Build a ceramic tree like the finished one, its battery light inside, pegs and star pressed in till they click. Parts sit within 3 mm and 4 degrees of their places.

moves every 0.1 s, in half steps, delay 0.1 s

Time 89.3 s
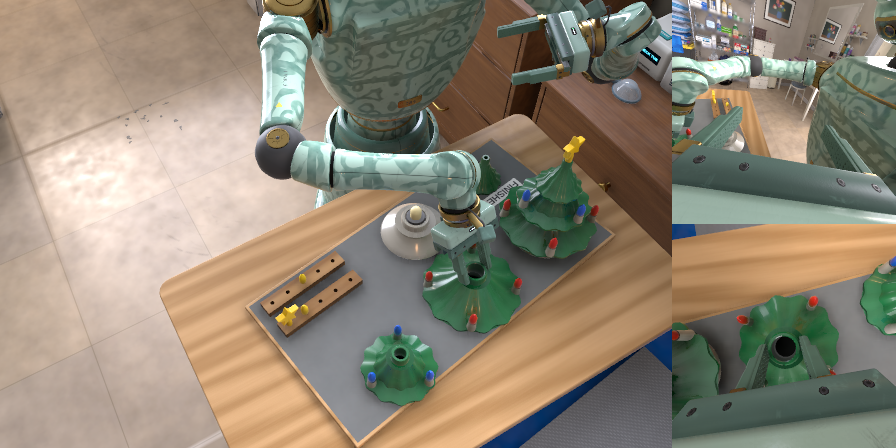C555 R547761402524591467419501442043e463711436 L563702479401516494493496600110e630749525

R492446514
R482428526
R474412538
R467408548
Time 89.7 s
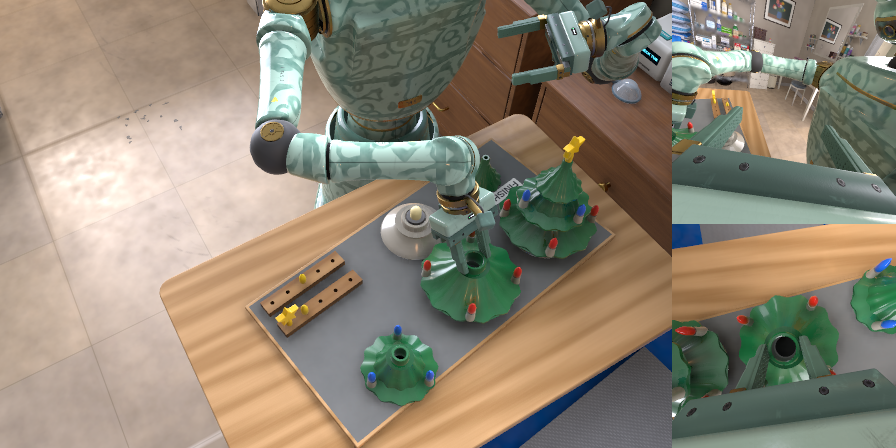C555 R545752404524591467419501442043e461706436 L563702479401516494493496600110e630749525

R456424562
R446444576
R441472585
R440492587
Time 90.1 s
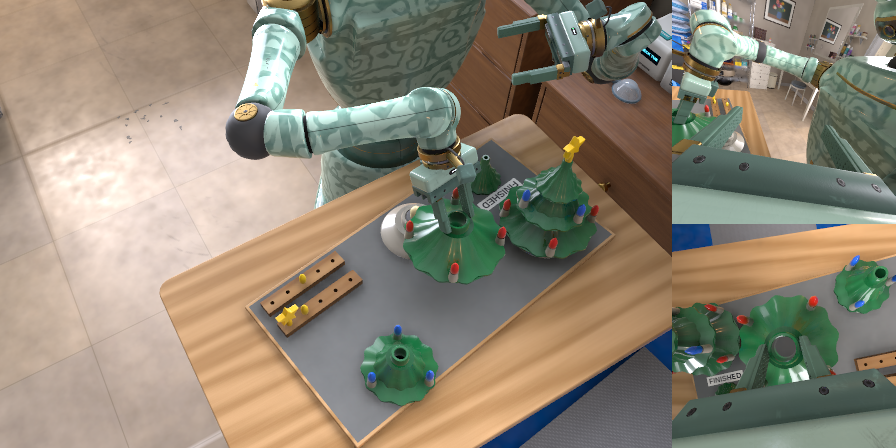C555 R538738414524591467419501441043e451697437 L563702479401516494493496600110e630749525

R445504578
R456506562501500498500
R470506545
R479504529
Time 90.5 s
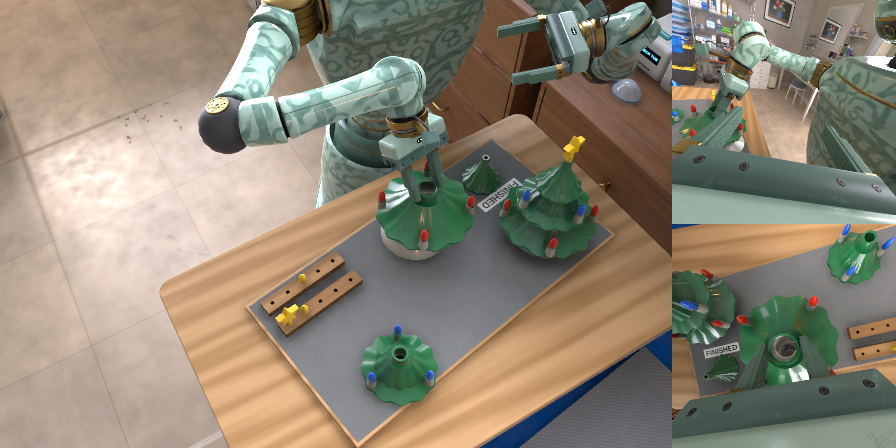C555 R525736432525591467419501441043e441697439 L563702479401516494493496600110e630749525

R489502516
hold
hold
hold
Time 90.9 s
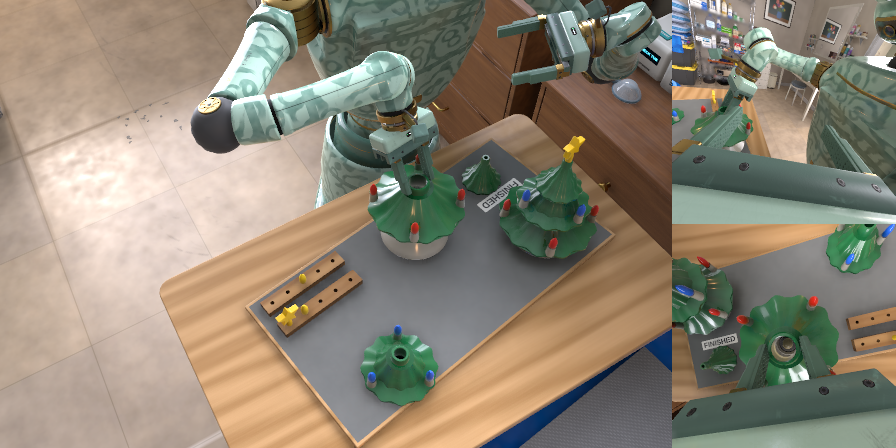C555 R522737435525591467419501441043e438697440 L563702479401516494493496600110e630749525

R499496502
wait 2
R499510502499500502500
R501526502
R501538502
R500542500
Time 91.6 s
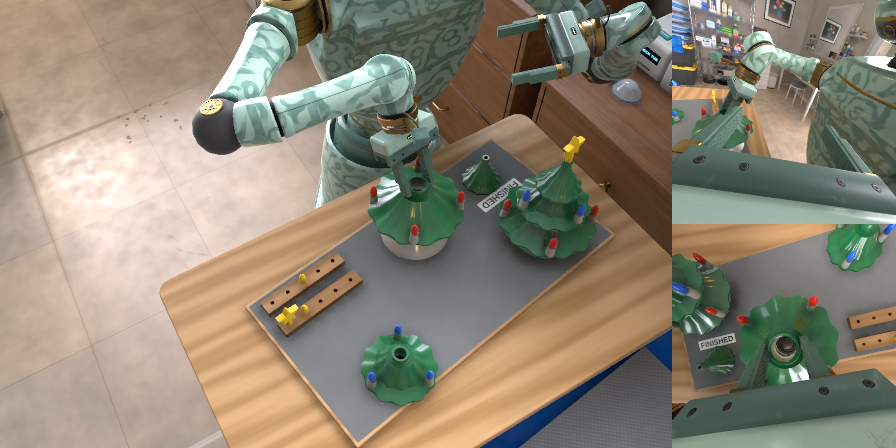C555 R522740436524591467419500442043e439698440 L563702479401516494493496600110e630749525

R499536502499500502500
R499528502
R499522502
R498518501
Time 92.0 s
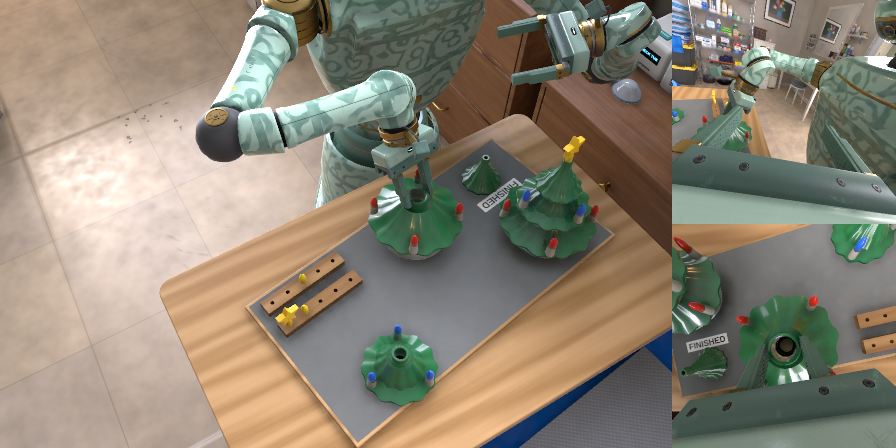C555 R522748435523591467419500441043e439703440 L563702479401516494493496600110e630749525

R499508502
R499500502
hold
hold
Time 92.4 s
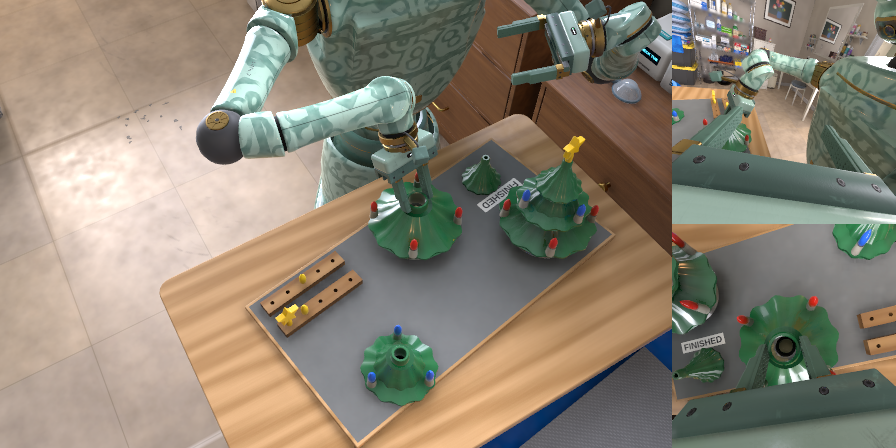C555 R522751435523591467419500442043e439704440 L563702479401516494493496600110e630749525

R500498500
hold
R500498500500500500500
R500500500500500500516
hold
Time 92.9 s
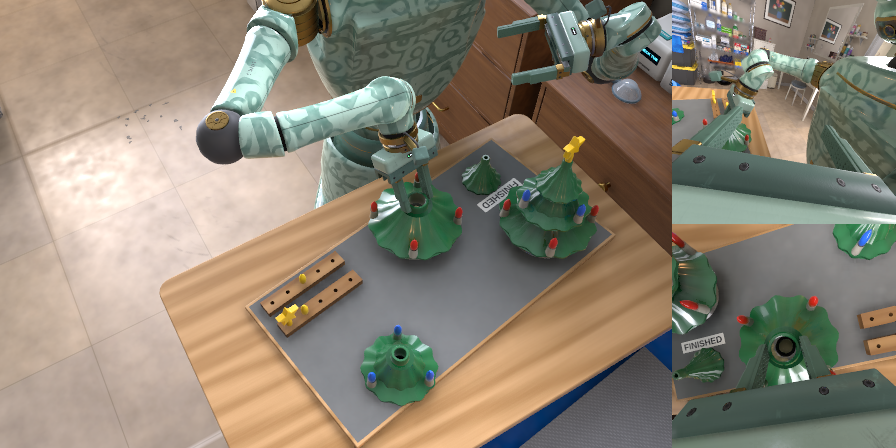C555 R522751435523592467419500441043e439704440 L563702479401516494493496600110e630749525

hold
hold
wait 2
R500484500
R499466498500500500491
